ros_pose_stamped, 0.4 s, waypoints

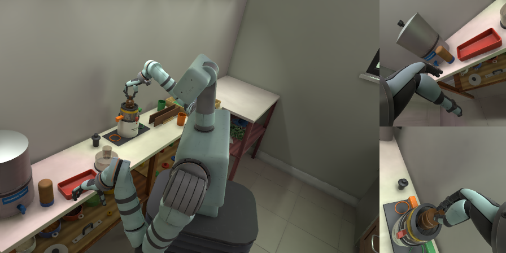R 463 -487 233, 0 3 -100, 100 7 1, 9, tips 13 28 104, 18 49 106, 4 50 105. L 379 140 125, 0 0 -100, -100 0 0, 81, tips 13 10 103, 18 -89 104, 3 -89 105. Base. Camera 75 776 883, 3 -86 -50, -97 -14 19
right_pose: {position: {x: 0.4625, y: -0.4874, z: 0.2335}, orientation: {x: -0.681, y: -0.732, z: -0.013, w: 0.009}}
right_gripper: {position: 0.0093}
right_thumb: {thumb_x: 0.0133, thumb_y: 0.0276, thumb_z: 0.1043}
right_index: {index_x: 0.0177, index_y: 0.0489, index_z: 0.1057}
right_middle: {middle_x: 0.0036, middle_y: 0.0501, middle_z: 0.1051}
left_pose: {position: {x: 0.3793, y: 0.1404, z: 0.1248}, orientation: {x: -0.707, y: 0.707, z: 0.002, w: 0.001}}
left_gripper: {position: 0.0806}
left_thumb: {thumb_x: 0.0127, thumb_y: 0.0103, thumb_z: 0.1033}
left_index: {index_x: 0.0178, index_y: -0.0890, index_z: 0.1043}
left_middle: {middle_x: 0.0034, middle_y: -0.0895, middle_z: 0.1053}
base: {forward: 0.0000, left: 0.0000, turn_left: 0.000}

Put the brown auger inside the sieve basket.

right_pose: {position: {x: 0.4624, y: -0.4890, z: 0.2064}, orientation: {x: -0.681, y: -0.732, z: -0.017, w: 0.017}}
right_gripper: {position: 0.0000}
right_thumb: {thumb_x: 0.0140, thumb_y: 0.0376, thumb_z: 0.1014}
right_index: {index_x: 0.0177, index_y: 0.0419, index_z: 0.1037}
right_middle: {middle_x: 0.0039, middle_y: 0.0455, middle_z: 0.1032}
left_pose: {position: {x: 0.3792, y: 0.1405, z: 0.1248}, orientation: {x: -0.707, y: 0.707, z: 0.002, w: 0.001}}
base: {forward: 0.0000, left: -0.0001, turn_left: 0.000}
